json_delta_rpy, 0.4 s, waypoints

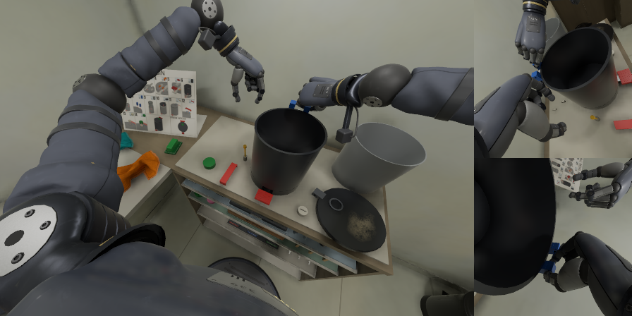R 623 6 255, 70 -1 -72, 4 100 3, 3, tips 15 35 124, 15 61 125, 7 45 63, -10 43 56, -22 42 51. L 548 188 282, 0 1 -100, -30 95 1, 28, tips 15 -17 125, 15 -77 125, 7 -43 74, -10 -40 66, -21 -39 59. Base. Camera 119 32 546, 58 26 -77, 41 -91 0

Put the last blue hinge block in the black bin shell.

{"right": {"position": {"x": 0.5, "y": -0.5, "z": -1.1}, "rotation": {"roll": 0.0, "pitch": 0.1, "yaw": 0.0}, "grip": 0.04, "thumb": {"thumb_x": -0.1, "thumb_y": -2.0, "thumb_z": 0.0}, "index": {"index_x": 0.0, "index_y": 1.3, "index_z": 0.0}, "middle": {"middle_x": 0.0, "middle_y": 0.1, "middle_z": 0.1}, "ring": {"ring_x": -0.1, "ring_y": 0.3, "ring_z": -0.1}, "little": {"little_x": 0.7, "little_y": -0.8, "little_z": 0.7}}, "left": {"position": {"x": 0.3, "y": -0.2, "z": -0.1}, "thumb": {"thumb_x": -0.2, "thumb_y": 0.3, "thumb_z": 0.0}, "middle": {"middle_x": 0.0, "middle_y": 0.0, "middle_z": 0.1}, "ring": {"ring_x": -0.1, "ring_y": -0.6, "ring_z": -0.9}, "little": {"little_x": -0.4, "little_y": 0.1, "little_z": -0.5}}, "base": {"forward": -0.1, "left": 0.0, "turn_left": 0.0}}
